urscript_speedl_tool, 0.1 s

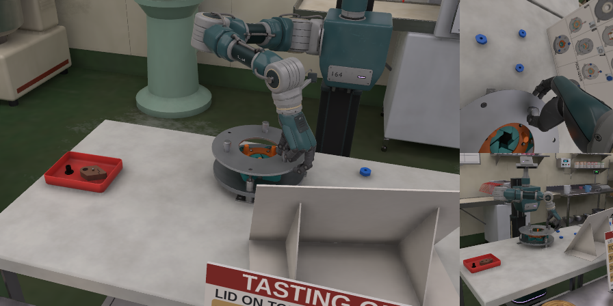R 164 607 964, -25 94 25, 66 35 -66, 44, tips 14 18 124, 23 77 125, 6 77 125, -10 43 56, -22 42 51. Base. Camera 718, 1 52 85, 100 -2 0

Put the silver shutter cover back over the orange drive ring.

speedl(in_tool([0.002, 0.003, 0.013, 0.00, 0.00, 0.00]), a=5)
rq_move(179)
set_thumb([0.000, 0.000, 0.000])
set_index([0.000, 0.000, 0.000])
set_middle([0.000, 0.000, 0.000])
set_ring([0.000, 0.000, 0.000])
set_little([0.000, 0.000, 0.000])
set_base([0.000, 0.000, 0.00])
